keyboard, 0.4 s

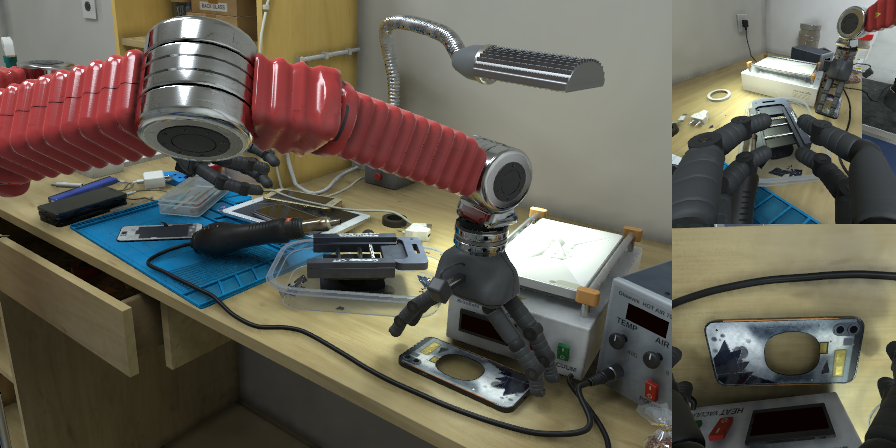R 167 451 701, 0 100 0, -76 0 65, 126, tips 18 -96 131, 18 97 132, -18 97 132, -18 -97 132. L -107 300 963, 91 31 -26, -26 -5 -96, 24, tips 18 20 147, 18 -20 147, -18 -20 147, -18 20 146. Camera 472, 0 37 93, 100 -1 0

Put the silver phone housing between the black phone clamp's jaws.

R> d1 f6 w1
